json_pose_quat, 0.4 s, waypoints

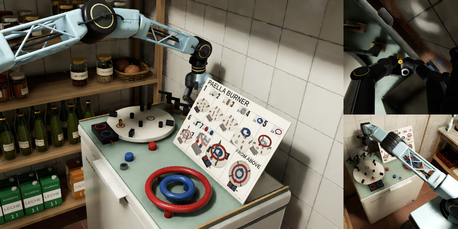R 1009 164 947, 12 3 -99, 67 -74 6, 11, tips 0 -19 176, 30 106 171, 0 15 178, -30 108 170. Base. Camera 119 -906 1623, 51 73 -46, 83 -55 5
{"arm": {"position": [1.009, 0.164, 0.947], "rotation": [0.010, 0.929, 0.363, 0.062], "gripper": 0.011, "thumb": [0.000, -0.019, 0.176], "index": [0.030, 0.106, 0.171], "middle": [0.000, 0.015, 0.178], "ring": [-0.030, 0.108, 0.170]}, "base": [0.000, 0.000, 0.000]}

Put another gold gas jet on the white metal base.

{"arm": {"position": [0.959, 0.188, 0.994], "rotation": [0.007, 0.916, 0.397, 0.060], "gripper": 0.000, "thumb": [0.000, -0.015, 0.175], "middle": [0.000, 0.010, 0.176], "ring": [-0.030, 0.106, 0.171]}}
